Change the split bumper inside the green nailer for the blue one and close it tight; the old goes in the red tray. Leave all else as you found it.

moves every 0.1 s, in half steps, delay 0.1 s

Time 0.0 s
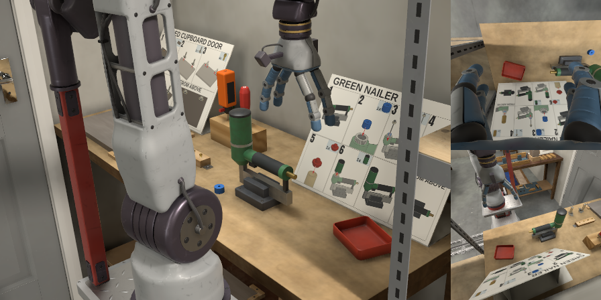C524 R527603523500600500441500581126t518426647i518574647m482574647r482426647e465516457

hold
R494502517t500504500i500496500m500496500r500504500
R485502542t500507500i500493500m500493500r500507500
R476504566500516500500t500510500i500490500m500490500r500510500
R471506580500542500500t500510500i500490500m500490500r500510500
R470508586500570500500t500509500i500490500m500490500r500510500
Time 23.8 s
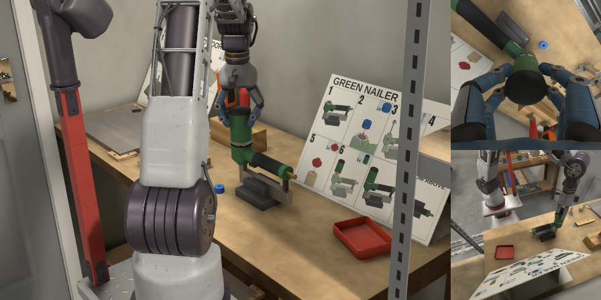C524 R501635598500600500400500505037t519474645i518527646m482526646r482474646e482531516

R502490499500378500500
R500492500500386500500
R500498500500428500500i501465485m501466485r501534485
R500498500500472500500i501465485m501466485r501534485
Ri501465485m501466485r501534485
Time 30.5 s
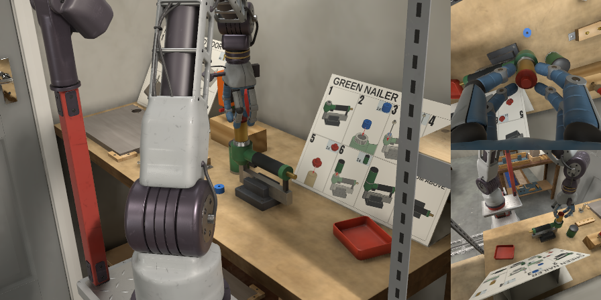C524 R501636598500600500469500595028t518478646i518522646m482522646r482478646e482531516

R500516500t500504500i500496500m500495500r500505500
R500506500t500508500i500493500
Rt500504500i500496500m500495500r500505500
Rt500504500i500496500m500495500r500505500
Rt500499500i500501500m500495500r500505500
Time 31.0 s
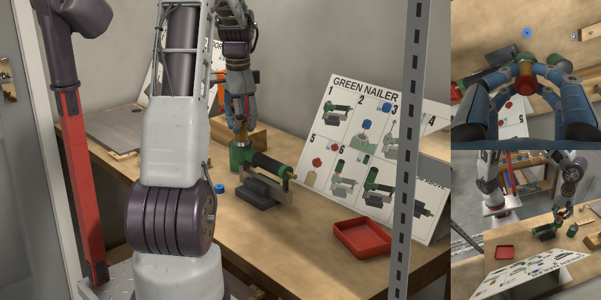C524 R501639598500600500469500595018t518484646i518517646m482517647r482483647e483532517

Rt500502499i500497499m500497499r500503499
Rt500505498i500492497m500492497r500507497
Rt500506498i500491497r500507496
R500496500t500507498i500490497m500491496r500509496
R500476500i500490497
R500452500
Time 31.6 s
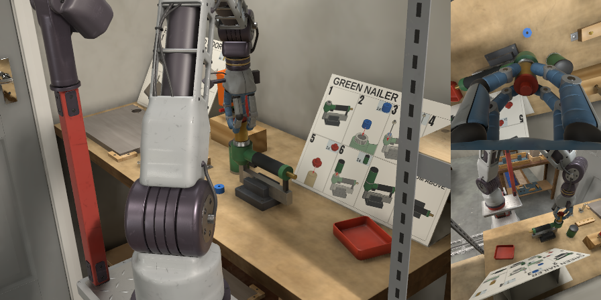C524 R501638598500600500469500595013t519486646i518515646m482513645r482487645e483532517

R499440498t500508497i500489496m500491497r500510497
R497444490i500488496m500490497
R491472466t500509497i500487495m500489496r500512496
R486504438t499510496i500485494m500487494r500513494
R480540416t499510496i500485494m500487494r500514494
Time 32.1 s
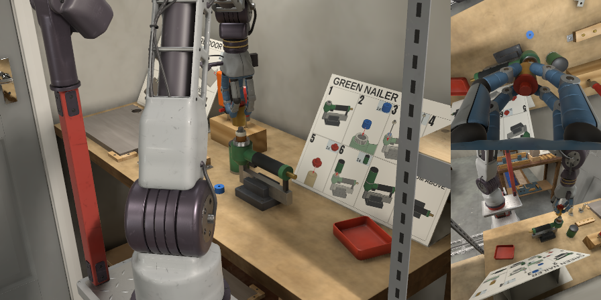C524 R500628593500600500469500595011t519487646i518514646m482512646r482488646e481528510

R478564406t499510496r500514494
R479584410i500485494m500487495
R480594421
R485600439
R489596455
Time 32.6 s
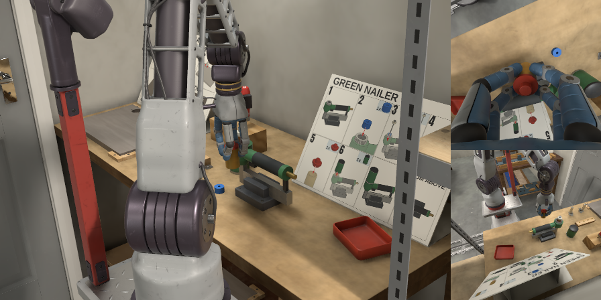C524 R494648571500600500469500595010t519488646i518513646m482512646r482488645e479523501

R495590473
R497580483
R499566494
R499552498
R500538500
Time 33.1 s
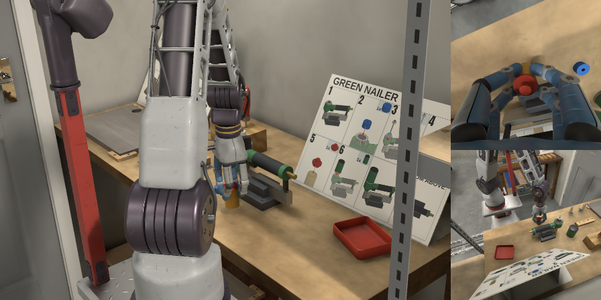C524 R493669565500600500469500595010t519488646i518513646m482512646r482488645e481529512

R500526500
R500512500
hold
hold
hold
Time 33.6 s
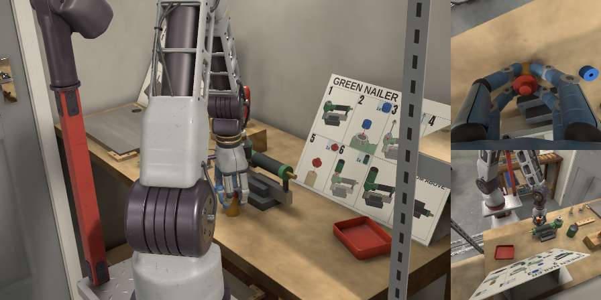C524 R493674565500600500469500595009t519488646i518513646m482512646r482488645e482532517

R500502500t499505498i500492497m500493498r500507498
R500502500499498498500t500499500i500499500m500499500r500501500
Ri500501500m500501500r500499500
R500502500500500500500
Rt500499500i500501500m500501500r500500499
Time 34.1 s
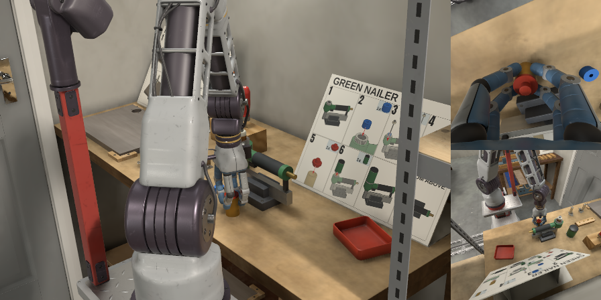C524 R493674565500600500468500595013t519486646i518515646m482513646r482486646e482532517

R499502498500502500500m500501500r500499500
Rt500495500i500505500m500506500r500495500
Rt499489500i500510500m500512500r500489500
Rt499486500i500514500m500515500r500485500
Rt499492501i500509501m500510501r500490501
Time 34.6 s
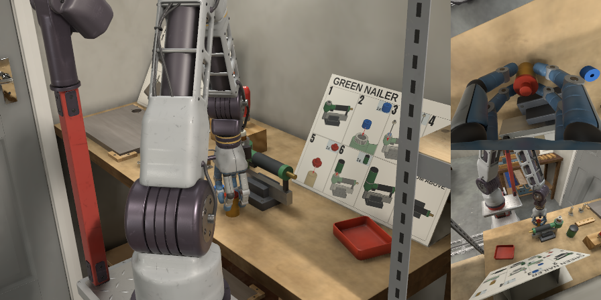C524 R493674565500600500469500595027t519479646i518521646m482521646r482480646e482532517

R501496502t500498501i500503501m500503501r500496501
R501474502
R500444500i500498500m500498500
R500410504r500501500
R503390510
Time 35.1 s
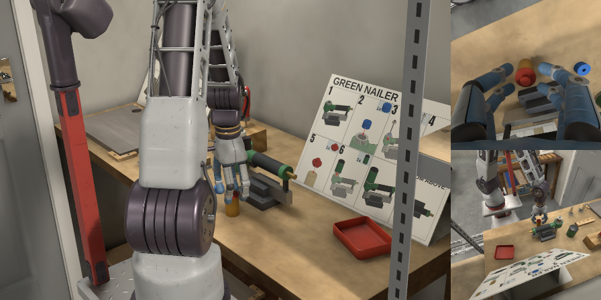C524 R493666565500600500469500595037t519474647i518527647m482526647r482473647e481529512

R509382527
R516386546
R524404572
R533424590
R539452605
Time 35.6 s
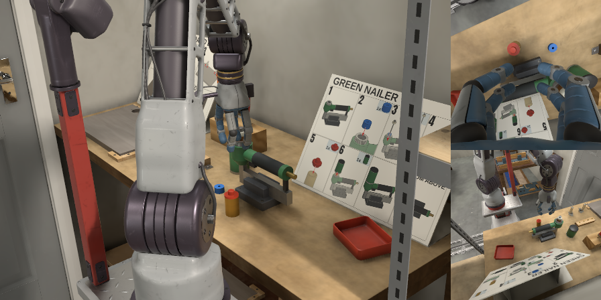C524 R497638577500600500469500595036t519474647i518526647m482526647r482474646e479523500

R538474606
R531498586
R520512560
R511512531
R504506511
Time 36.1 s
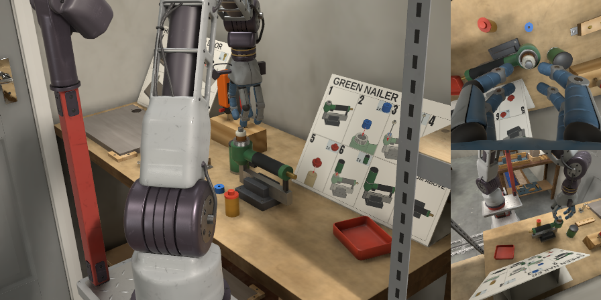C524 R505634599500600499469501595036t519474647i518526647m482526647r482474646e484531516

hold
hold
R498524501i500499500r500501500
R498546501
R499554503
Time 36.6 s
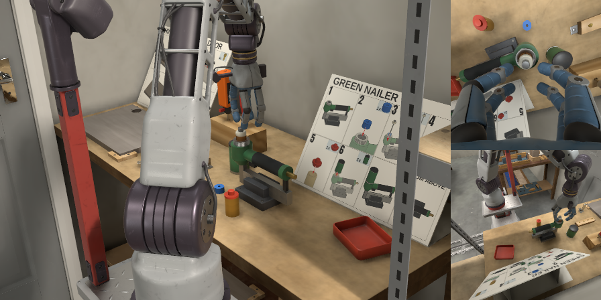C524 R505637600500600500469500595036t519474647i518526647m482526647r482474646e484532518

R500544500t500502500i500498500m500498500r500501500
R500528500t500506500i500495500m500494500r500505500
Rt500509500i500492500m500491500r500508500
Rt500505500i500495500m500494500r500510500
Rt500506500i500495500m500494500r500505500
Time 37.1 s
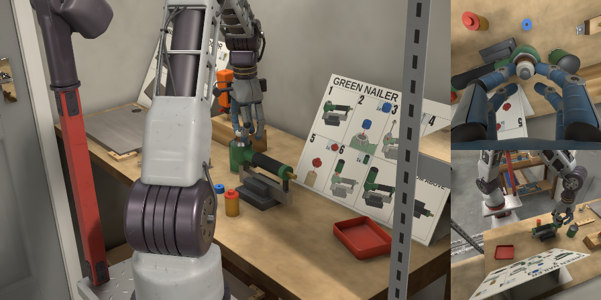C524 R505645600500600500469500595024t519481647i518520647m482520647r482480647e485535521

Rt500500499i500499500m500495500r500505500
Rt500504498i500494498m500495498r500503498
Rt500507497i500490496m500493497r500507497
hold
R500496500
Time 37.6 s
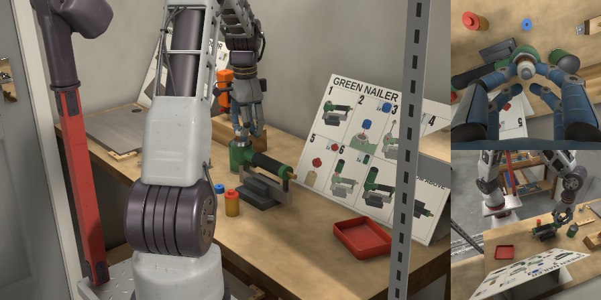C524 R505645600500600500469500595023t519482646i518520647m482512645r482488644e485535521

R500476500r500501500
R500452500
R500438500i500492498
R502434499
R506438494
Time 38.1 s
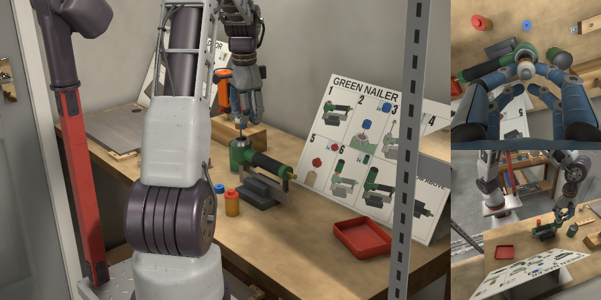C524 R505635600500600500469500595020t519483646i518519646m482510644r482490644e484533518

R515446482
R534466456
R556484429
R570502411
R578512404
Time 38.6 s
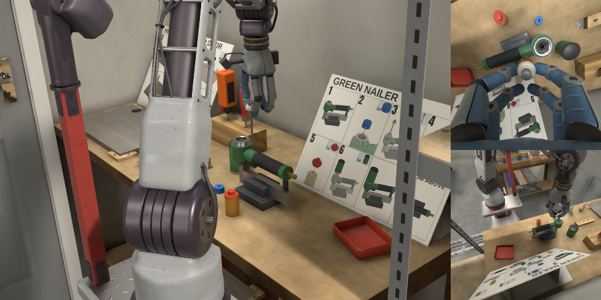C524 R514625589500600500469500595020t519483646i518519647m482510644r482490644e485527508

R580520401
R580524401
R579528402
R579532402
R577536403
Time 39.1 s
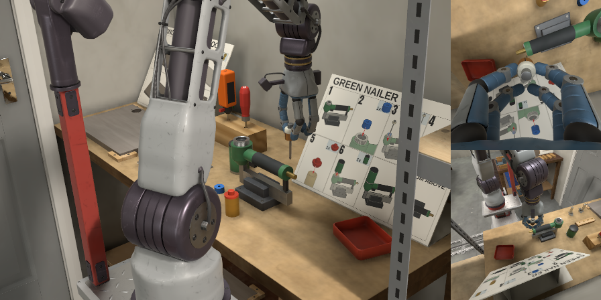C524 R535632562500600500469499595020t519483646i518519647m482510644r482490644e490523495

R578538404
R576542405
R574548406
R569554412
R561558423
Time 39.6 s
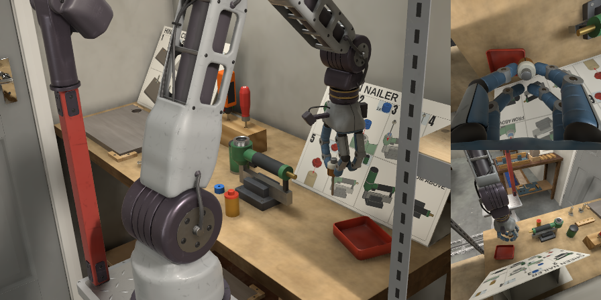C524 R555643537499600501469499595020t519483646i518519647m482510644r482490644e498523488

R544556445
R527550467
R511528484
R504510495
hold
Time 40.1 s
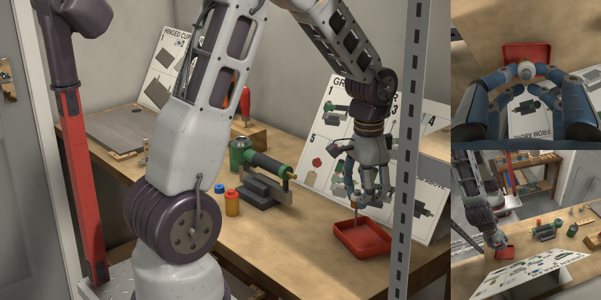C524 R564654526500600500469500595020t519483646i518519647m482510644r482490644e508526488

hold
hold
hold
R499524503
R499548505
R498552504
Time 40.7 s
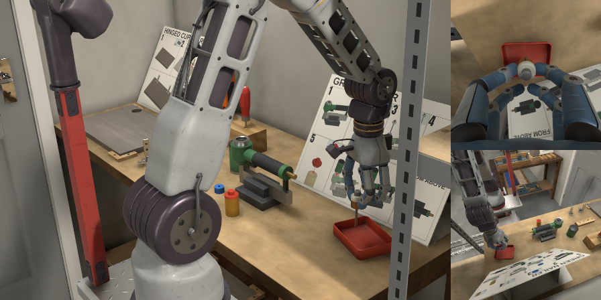C524 R564656527500600500469500595020t519483646i518519647m482510644r482490644e509527489

R498542501
R500542500
R500546500
R499550498
R499550498
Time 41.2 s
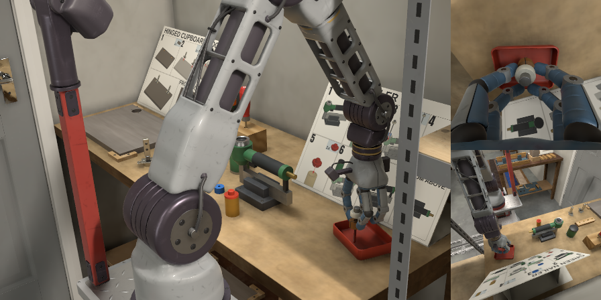C524 R564669527500600500469500595020t519483646i518519647m482510644r482490644e516532494

R500542500
R500530500
R500516500
hold
hold
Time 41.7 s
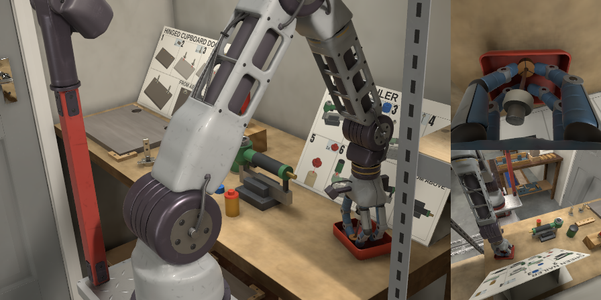C524 R563678527500600500469500595020t519483646i518519646m482510644r482490644e522536498

hold
Rt500503499i500496499
R500502500500498500500t500499500i500499500
Ri500501500m500501500r500499500
R500500500500500500500
R500500500t500499500i500501500m500502500r500498500
Ri500501500m500502500r500498500
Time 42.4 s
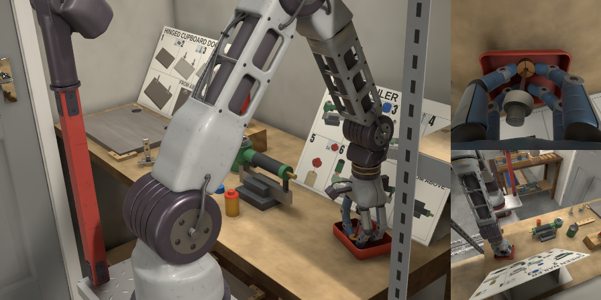C524 R563678527500600500468500595023t519481646i518520647m482510644r482489644e522537498

Rt500495500i500505500m500506501r500494501
Rt500492500i500508500m500513502r500487502
Rt500491500i500509500m500516502r500485502
Ri500506500r500488501
Rm500508501r500493501
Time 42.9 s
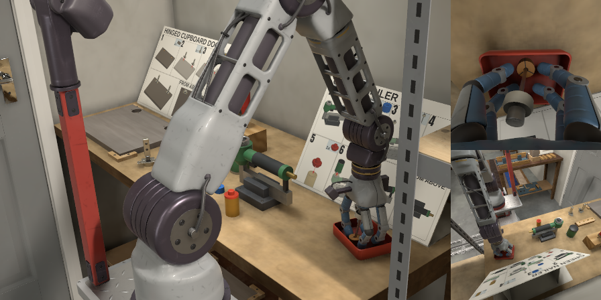C524 R563678527500600500468500595038t519473646i518527647m482521646r482478646e522537498

R502492499r500496500
R505470497
R510446497r500499500
R510434497
R508428498
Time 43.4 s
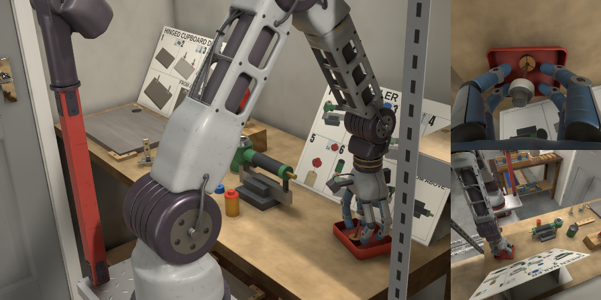C524 R564673527500600500468500595043t519471646i518530647m482529647r482471646e519534496

R504422500
R492422507t500502500i500497500m500497500r500502500
R469436523500496500500r500503500
R444450543500492500500t500506499i500491498m500491498r500508499
R422458561500490500500t500501500i500498500m500499500r500501500
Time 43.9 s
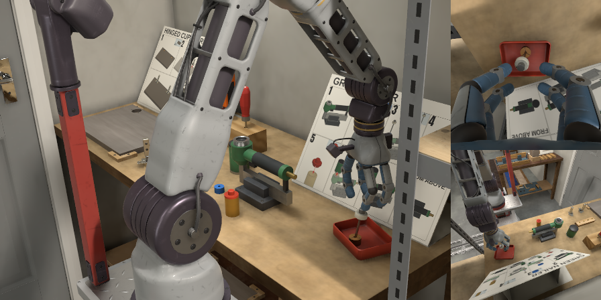C524 R563653528500600500467500594040t519472646i518528647m482527647r482472646e507526489

R408460572500488500500t500502500i500497500m500497500r500502500
R400464579500488500500t500499501i500502501m500503501r500498501
R398470580501488502500
R398476580501488502500
R397482578499488503500
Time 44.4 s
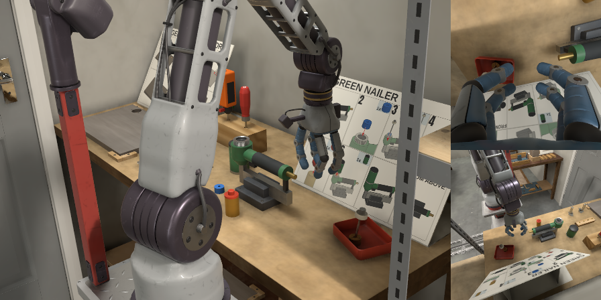C524 R539643547501600500458500591035t519474647i518525647m482525647r482474647e492522490

R397488581499488503500
R397494581501488502500
R395502582501488502500
R397512581501488502500
R397524578501488502500
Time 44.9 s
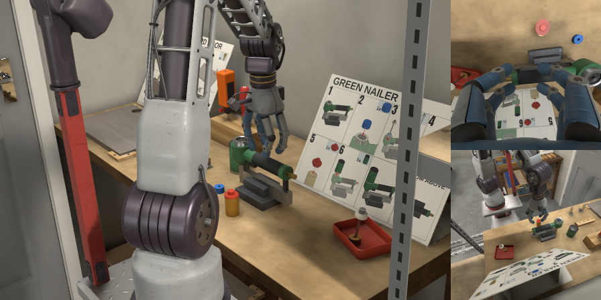C524 R512640568501600500448501585036t519474647i518526647m482526647r482474647e483523497

R401540576501488502500
R409560571501488502500
R422578561501488502500
R441594545501488502500
R461600533503490501500
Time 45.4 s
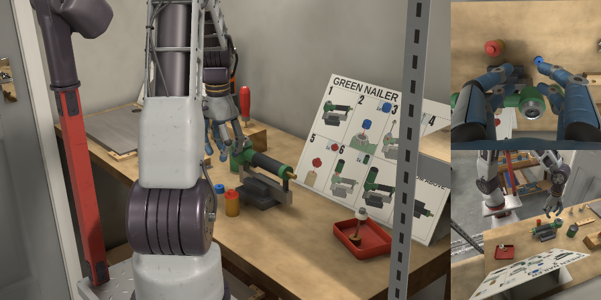C524 R487652587501600499439501579036t519474647i518526647m482526647r482474647e477530515

R481586516503492501500
R493558504
R498528501501498502500
hold
hold
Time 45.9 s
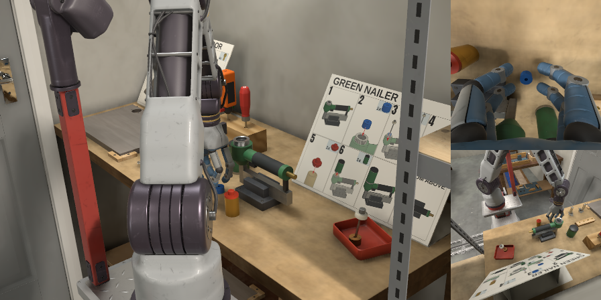C524 R481671591500600500434500575036t519474647i518526647m482526647r482474647e476539528

hold
R503518501t500501500i500499500m500499500r500501500
R504534502
R503540501
R500532500t500502500i500498500m500498500r500502500
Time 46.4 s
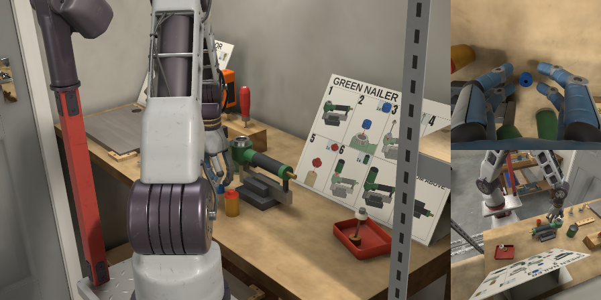C524 R482674591500600500434500575035t519474647i518525647m482525647r482474647e476541530

R500520500t500505500i500495500m500495500r500505500
Rt500509500i500492500m500492500r500508500
Rt500506500i500495500m500495500r500505500
R500500500t500506500i500495500m500495500r500506500
Rt500501499i500498499m500498499r500503499
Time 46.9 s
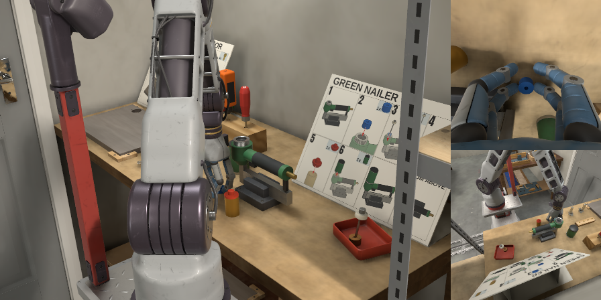C524 R482679592500600500434500575021t519482647i518519647m482520647r482480647e476543533

Rt500504499i500494498m500493498r500508498
Rt500506497i500490496m500488495r500512495
Rt500508497i500489496m500486495r500514495
Rm500486495r500514495
hold
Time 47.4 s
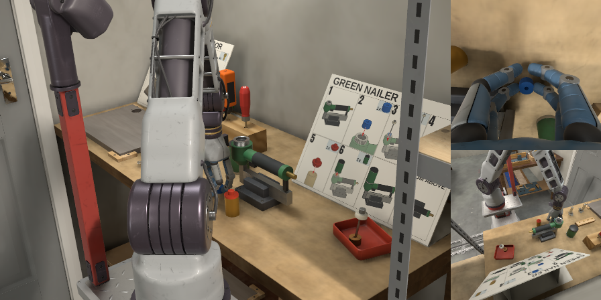C524 R482679592500600500434500575004t519489644i518509643m482519646r482482647e476543533

R500496500
R500472500
R500444500
R503410501i500499500
R507388503
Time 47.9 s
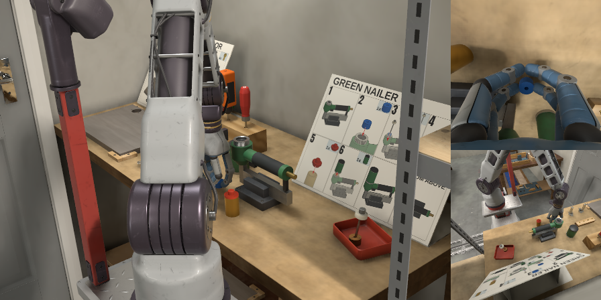C524 R482673591500600500434500575000t519492643i518506642m482519646r482482647e476540529

R514376503
R522380505
R533392508r500513495
R544410511
R552446513
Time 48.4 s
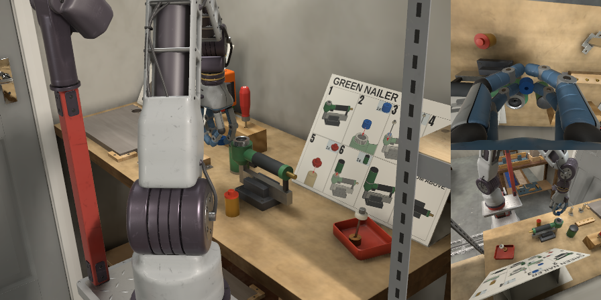C524 R487643593500600501434499575000t519492643i518506643m482518646r482482646e477529514

R552482513
R538518510
R522534505
R509536504
R503528501
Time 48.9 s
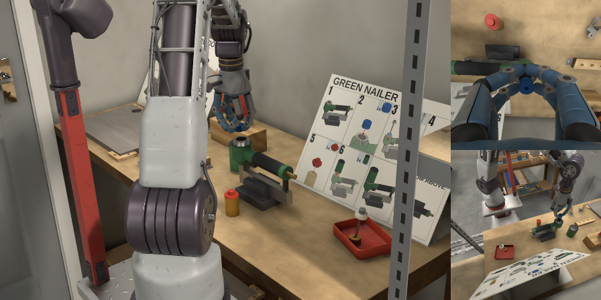C524 R497639595500600500434500575000t519492643i518506643m482519646r482482646e481530515

R500514500
R500506500
hold
hold
hold
R499504498
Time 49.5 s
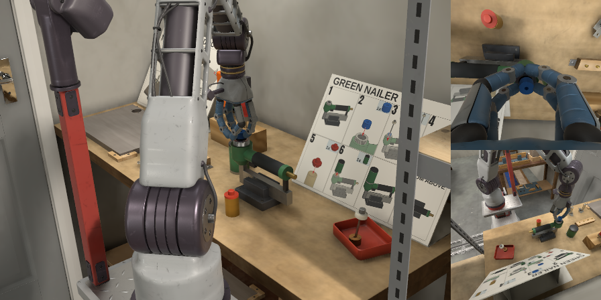C524 R498643596500600500434500575000t519492643i518506643m482519646r482482646e481531517

R501508497
R502512499
R500512500
hold
R500502500
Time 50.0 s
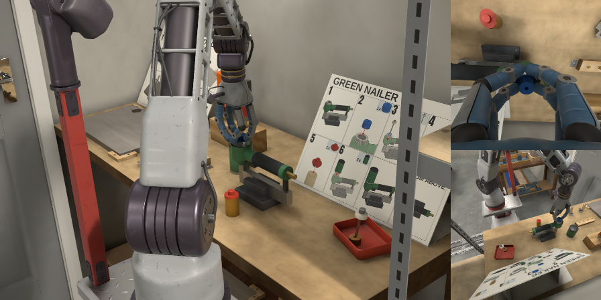C524 R498645595500600500434500575000t519492643i518506643m482519646r482482646e482532517

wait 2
Rt500499500i500501500m500488496r500511496
Rt500492502i500508502m500496498r500503498
Rt500485503i500517504m500504500r500495500
Rt500484503i500518504m500507501r500492501
Rm500508501r500492501
Rm500508501r500492501
Ri500503500m500508501r500497500
